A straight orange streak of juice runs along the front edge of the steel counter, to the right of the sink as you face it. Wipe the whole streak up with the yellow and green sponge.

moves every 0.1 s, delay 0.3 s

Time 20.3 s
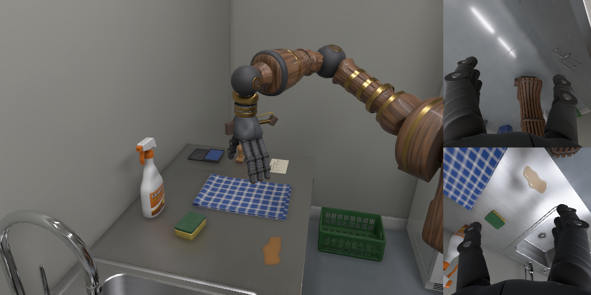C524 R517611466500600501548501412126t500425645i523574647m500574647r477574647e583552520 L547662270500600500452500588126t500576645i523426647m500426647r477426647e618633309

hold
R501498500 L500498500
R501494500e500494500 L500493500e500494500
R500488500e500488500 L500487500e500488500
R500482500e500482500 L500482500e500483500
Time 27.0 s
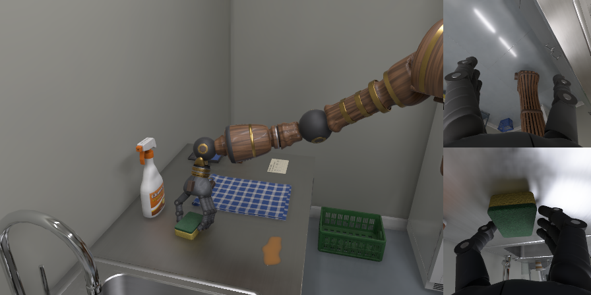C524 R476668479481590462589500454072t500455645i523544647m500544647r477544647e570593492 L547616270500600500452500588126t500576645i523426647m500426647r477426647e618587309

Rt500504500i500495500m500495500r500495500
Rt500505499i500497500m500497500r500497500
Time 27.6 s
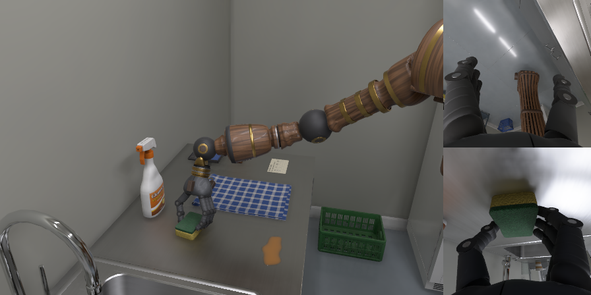C524 R476668479481590462589500454056t500463645i523537647m500537647r477536647e570593492 L547616270500600500452500588126t500576645i523426647m500426647r477426647e618587309

R501472500t500507499i500492499m500493499r500494500
R502484500t500503500i500494500m500495500r500497500
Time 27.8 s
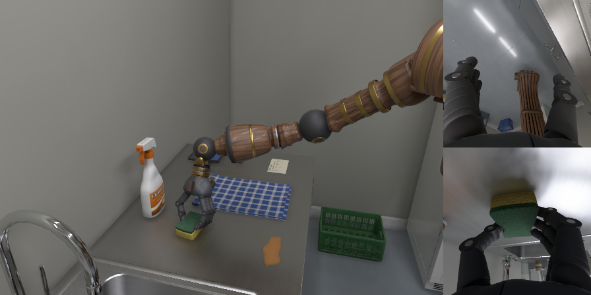C524 R476666479481590462589499454040t500474643i523532646m500531646r477529646e571593492 L547616270500600500452500588126t500576645i523426647m500426647r477426647e618587309

R501496500t500502500i500495500m500496500
Rt500501500i500497500m500497500r500499500
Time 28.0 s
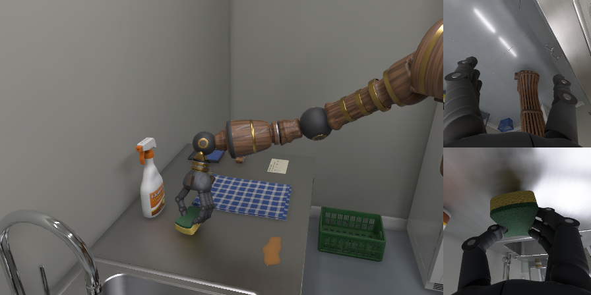C524 R476660479481591462589500454037t500475643i523530646m500529646r477527646e572592496 L547616270500600500452500588126t500576645i523426647m500426647r477426647e618587309

Rt500501500
Rt500501500m500498500r500500501
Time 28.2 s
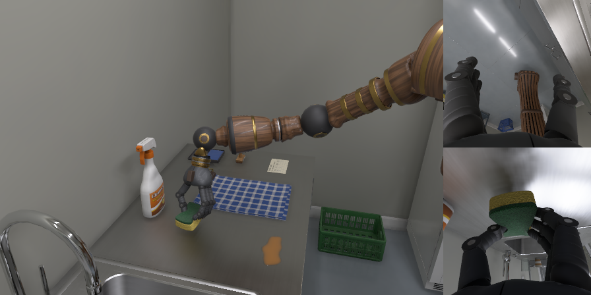C524 R477659479481591462589500454038t500473644i523529646m500529646r477527646e572591497 L547615270500600500452500588126t500576645i523426647m500426647r477426647e618587309

Ri500498500
Rt500502500
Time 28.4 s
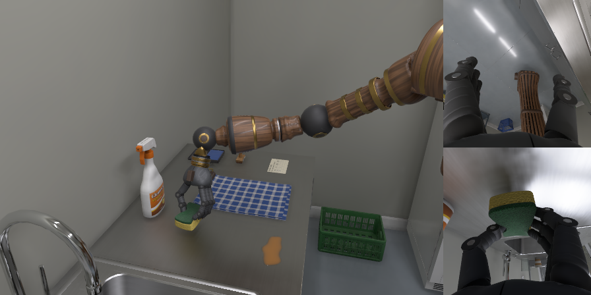C524 R476659479481591462589500454040t500471644i523530647m500529646r477527646e572591497 L547616270500600500452500588126t500576645i523426647m500426647r477426647e618587309

R501499500m500498500r500499500
R510499494501504500500
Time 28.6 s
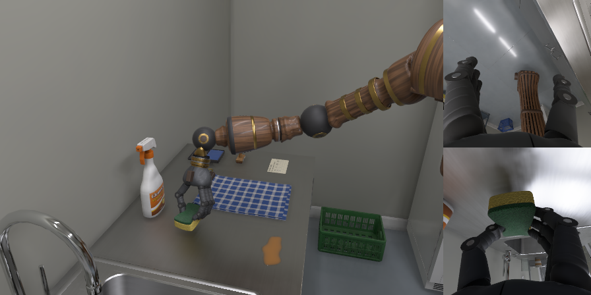C524 R476659479481591462589499454043t500469645i523530647m500530647r477528647e572591497 L547616270500600500452500588126t500576645i523426647m500426647r477426647e618587309

R523500486501509500500
R532500480500511500500
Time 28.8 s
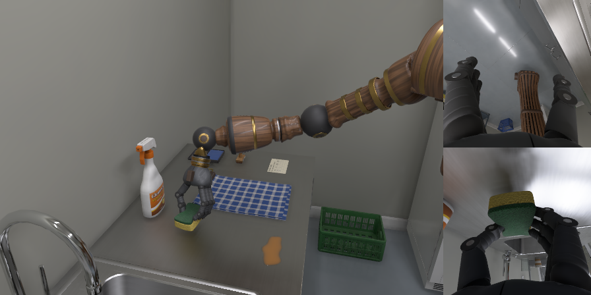C524 R477659479481590462589500454044t500468645i523530647m500530647r477529647e572591497 L547616270500600500452500588126t500576645i523426647m500426647r477426647e618587309

R537498477500513500500t500503499
R541499473500515499500
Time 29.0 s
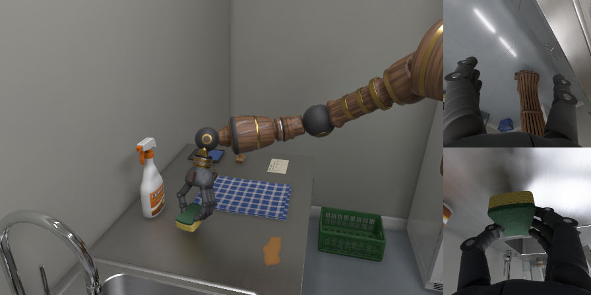C524 R481659476478591465585500448045t500468645i523530647m500530647r477529647e578592502 L547616270500600500452500588126t500576645i523426647m500426647r477426647e618587309

R543500470500515499500
R544499468500516499500
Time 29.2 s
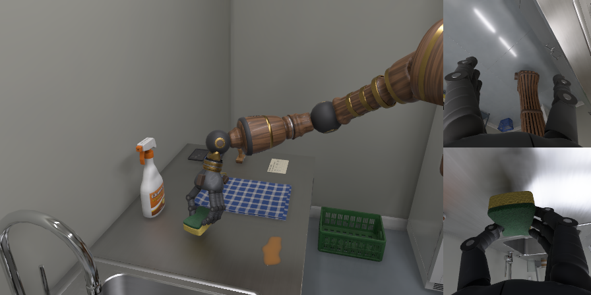C524 R489659471475591467580501440045t500468645i523530647m500530647r477529647e586591510 L547616270500600500452500588126t500576645i523426647m500426647r477426647e618586309

R545499468500516498500
R545499469500516498500
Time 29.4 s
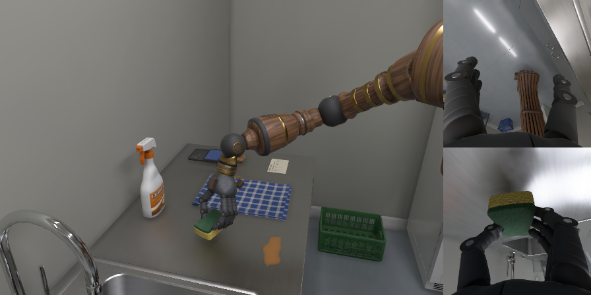C524 R498659465471591471572501431046t500467645i523530647m500530647r477529647e592588516 L547615270500600500452500588126t500576645i523426647m500426647r477426647e618586309

R545500469500517498500
R544502469500517498500r500499499
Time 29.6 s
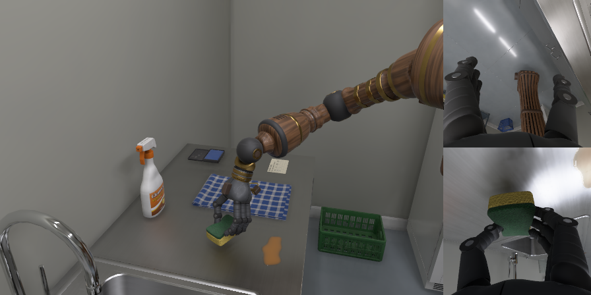C524 R508659458469592475563501423046t500466645i523530647m500530647r477529647e596586519 L547616270500600500452500588126t500576645i523426647m500426647r477426647e618586309

R541510471500515499500
R537518474500514499500
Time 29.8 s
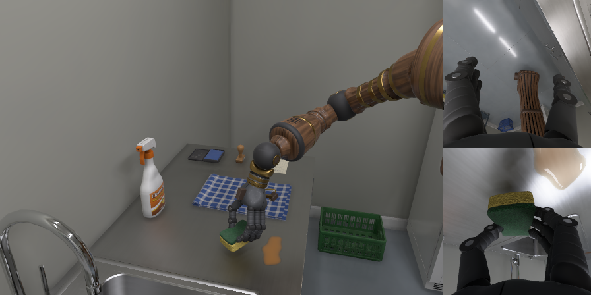C524 R518659451467592479553500415046t500466645i523530647m500530647r477529647e601589519 L547616270500600500452500588126t500576645i523426647m500426647r477426647e618586309

R525520482500510499500
R510517493
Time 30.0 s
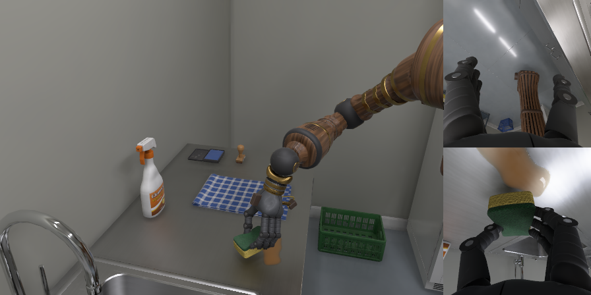C524 R527661445465592483543500410046t500466645i523530647m500530647r477529647e608598514 L547616270500600500452500588126t500576645i523426647m500426647r477426647e618586309

R503512503500502499500
R502505510500503499500
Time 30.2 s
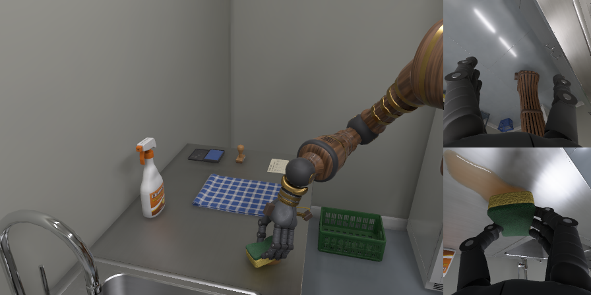C524 R533665441464592486535500406046t500466645i523530647m500530647r477529647e617607507 L547616270500600500452500588126t500576645i523426647m500426647r477426647e618587309

R504502519500507499500
R507501527500510500500
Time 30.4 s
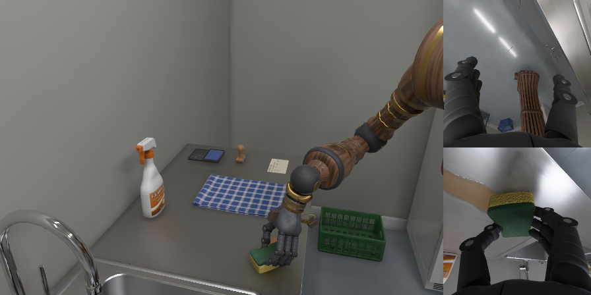C524 R534668441464592487533500406046t500466645i523530647m500530647r477529646e619609506 L547616270500600500452500588126t500576645i523426647m500426647r477426647e618587309

R509501531500511500500
R509501532500512499500
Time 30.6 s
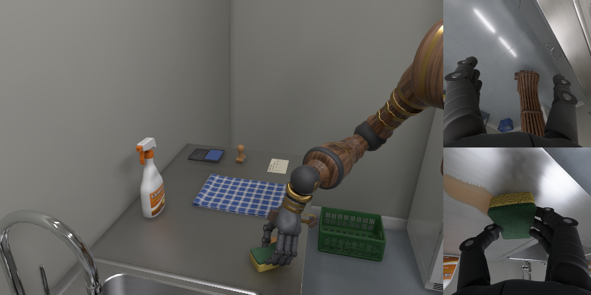C524 R535668444464593489529499404046t500467645i523531647m500530647r477530646e618606509 L547616270500600500452500588126t500576645i523426647m500426647r477426647e618587309

R508501532501512499500
R508501532501512500500
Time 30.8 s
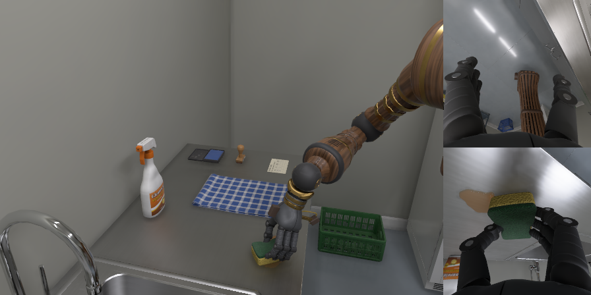C524 R536668451463592491521499402046t500467645i523531647m500530647r477530646e617599516 L547616270500600500452500588126t500576645i523426647m500426647r477426647e618587309

R507501527500510500500
R505501520500507499500
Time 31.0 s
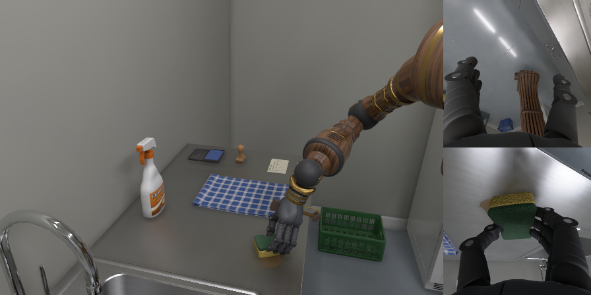C524 R538668457463593495512500401046t500467645i523531647m500530647r477530646e615591522 L547616270500600500452500588126t500576645i523426647m500426647r477426647e618587309

R503495511
R500488503
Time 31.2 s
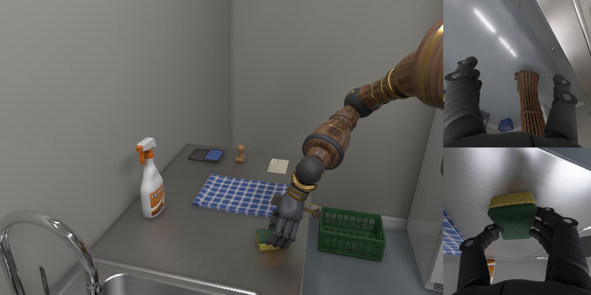C524 R540668463462592498504499400046t500467645i523531647m500530647r477530646e612582527 L547616270500600500452500588126t500576645i523426647m500426647r477426647e618587309

R486485498500497500500
R468484494500492501500
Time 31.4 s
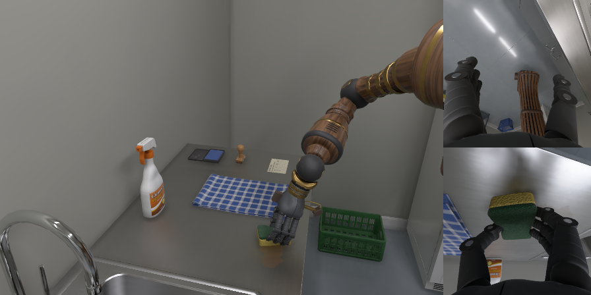C524 R540667466462593499501499400046t500467645i523531647m500530647r477530646e609577529 L547616270500600500452500588126t500576645i523426647m500426647r477426647e618587309

R457485494500489501500
R454488496500487501500
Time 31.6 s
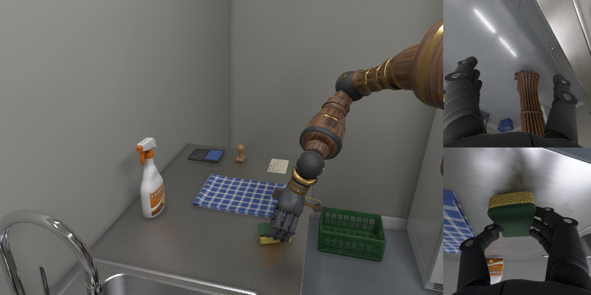C524 R538664465462593498503499400046t500467645i523531647m500530647r477530646e604572529 L547616270500600500452500588126t500576645i523426647m500426647r477426647e618587309

R454492499500485501500
R455496502500483501500
